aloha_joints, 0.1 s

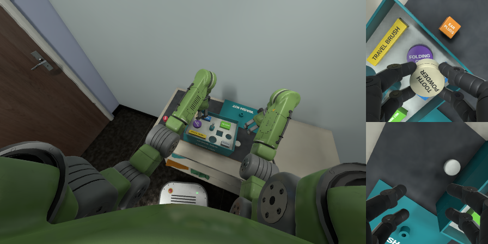R joints 26 -13 74 51 119 149 -14, 463 -381 162, 0 0 -100, -30 95 0, 51, tips 19 -34 146, 18 33 146, -18 33 146, -18 -33 146. L joints -30 16 59 34 126 140 0, 534 -61 185, 1 0 -100, 91 40 1, 27, tips 19 22 146, 18 -21 146, -18 -22 146, -18 22 146. Torso joints 756. Base. Camera 102 3 788, 52 4 -85, 7 -100 0
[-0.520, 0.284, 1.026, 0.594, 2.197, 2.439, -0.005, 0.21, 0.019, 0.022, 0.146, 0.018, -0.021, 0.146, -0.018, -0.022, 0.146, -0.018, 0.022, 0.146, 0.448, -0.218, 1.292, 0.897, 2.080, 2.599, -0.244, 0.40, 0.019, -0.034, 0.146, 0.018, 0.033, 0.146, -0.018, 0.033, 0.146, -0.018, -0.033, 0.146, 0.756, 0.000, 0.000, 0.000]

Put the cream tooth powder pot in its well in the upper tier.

[-0.627, 0.209, 1.040, 0.682, 2.147, 2.503, 0.358, 0.09, 0.018, 0.011, 0.142, 0.018, -0.004, 0.140, -0.018, -0.007, 0.141, -0.018, 0.006, 0.141, 0.447, -0.218, 1.288, 0.899, 2.082, 2.597, -0.242, 0.41, 0.019, -0.033, 0.146, 0.018, 0.034, 0.146, -0.018, 0.034, 0.146, -0.018, -0.033, 0.146, 0.757, 0.000, 0.000, 0.000]
